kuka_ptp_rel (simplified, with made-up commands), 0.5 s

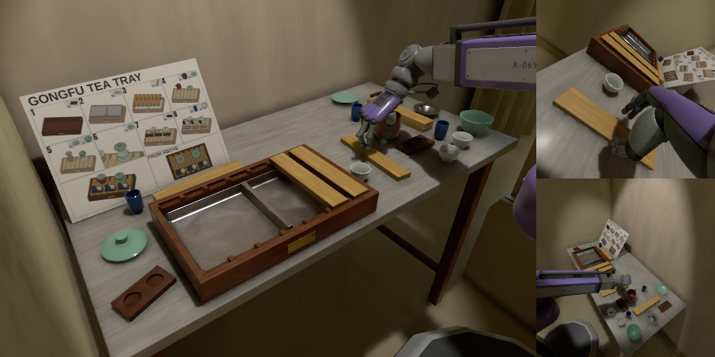R joints 20 74 56 37 -81 -106, 544 -66 51, 0 0 -100, 23 97 0, 46, tips 15 18 122, 22 79 123, 4 78 123, -7 29 65, -16 31 56. Torso joints 683. Base. Camera 55 735 575, 62 -53 -58, -66 -75 -3

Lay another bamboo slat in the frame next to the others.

PTP_REL {A1 -0.16, A2 -2.63, A3 8.6, A4 -0.16, A5 2.38, A6 -1.46}
GRIP(58.1)
SET_thumb({thumb_x 0.0, thumb_y -3.6, thumb_z 0.0})
SET_index({index_x 1.0, index_y 3.0, index_z 0.0})
SET_middle({middle_x 1.0, middle_y 3.0, middle_z 0.0})
SET_ring({ring_x -1.2, ring_y 1.8, ring_z 8.6})
SET_little({little_x -1.4, little_y 0.5, little_z 6.8})
